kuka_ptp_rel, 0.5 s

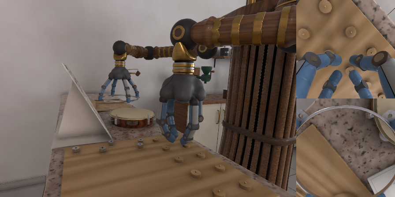R joints 65 89 -92 114 88 -89 40, 613 -344 960, 0 -1 -100, 99 16 0, 195, tips 0 -117 174, 116 0 175, 0 115 176, -116 -1 175. L joints 58 83 -92 120 83 -92 62, 582 245 936, 0 0 -100, -100 2 0, 28, tips 0 24 179, 24 0 179, 0 -24 179, -23 0 179. Torso joints 292. Base. Camera 864 655 1121, -39 -91 -16, -92 39 3

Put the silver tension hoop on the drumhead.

R: PTP_REL {A1 -11.56, A2 -0.89, A3 -0.40, A4 2.39, A5 -1.02, A6 -0.01, A7 14.22}
R: SET_middle({middle_x -0.8, middle_y 1.2, middle_z -0.1})
L: PTP_REL {A1 0.03, A2 -0.24, A3 -0.36, A4 0.00, A5 -0.40, A6 0.19, A7 -0.01}
L: GRIP(27.6)
SET_torso({t1 3.9})
